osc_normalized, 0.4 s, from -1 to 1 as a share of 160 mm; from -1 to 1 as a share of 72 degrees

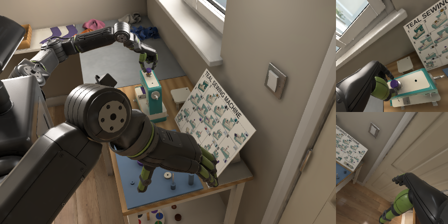R 360 -334 511, 0 0 -100, 100 0 0, 96, tips 15 -12 123, 21 106 124, 4 106 125, -13 107 122, -28 104 102. L 502 471 247, -1 0 -100, -97 -24 0, 14, tips 15 -27 125, 15 -67 125, 6 -43 74, -10 -40 66, -22 -39 59. Base. Camera 261 -632 930, 22 73 -64, 96 -30 -1

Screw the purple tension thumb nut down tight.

[0.000, 0.000, 0.000, 0.000, 0.000, 0.000, -1.00, 0.000, 0.000, 0.000, 0.000, 0.000, 0.000, 0.000, 0.000, 0.000, 0.000, 0.000, 0.000, 0.000, 0.000, 0.000, -0.002, 0.000, 0.001, 0.000, 0.000, 0.000, 1.00, 0.003, -0.068, -0.020, 0.010, 0.074, -0.019, -0.001, 0.000, -0.011, 0.000, 0.000, -0.014, 0.000, 0.000, 0.000, 0.000, 0.000, 0.000]
